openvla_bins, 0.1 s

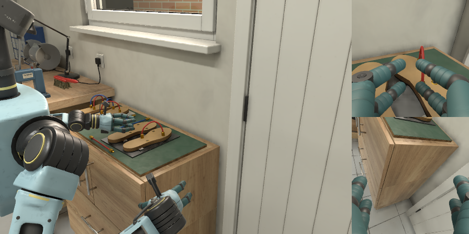R -29 234 840, -3 12 99, 89 -45 8, 112, tips 19 -66 131, 19 66 131, -19 66 131, -19 -66 131. L -190 26 1277, 94 5 32, 29 34 -90, 12, tips 19 15 131, 19 -14 131, -19 -14 131, -19 15 131. Base. Camera 599, -1 -93 -37

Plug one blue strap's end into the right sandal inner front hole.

128 128 128 128 128 128 255 128 128 128 128 128 128 128 128 128 128 128 128 124 123 135 121 120 137 32 128 128 128 128 128 128 128 128 128 128 128 128 128 128 128
